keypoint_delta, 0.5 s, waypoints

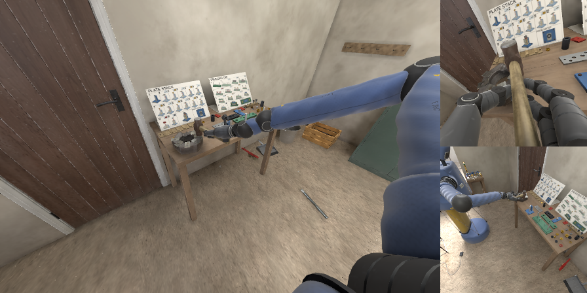R -66 462 700, -67 47 58, 74 36 57, 4, tips 0 -11 172, 15 27 180, -15 5 175. Base. Head -14 38. Camera 1381, 0 62 78, 100 0 0

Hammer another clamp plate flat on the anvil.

R484417511492463514484460511t500516491i500470489m500491495 B500500500
